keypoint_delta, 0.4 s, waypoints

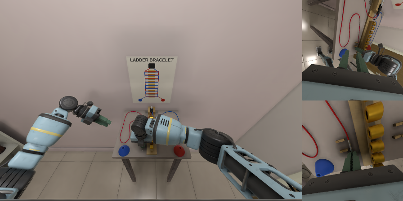R -51 602 293, 0 100 1, 100 0 -5, 3. L -252 476 360, 70 71 0, 71 -70 0, 23. Base. Head 0 40. Camera 621, 0 64 77, 100 0 0

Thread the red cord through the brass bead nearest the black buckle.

R519462513467493510457499518 L540500520500500500500500500 B500500500 E499500
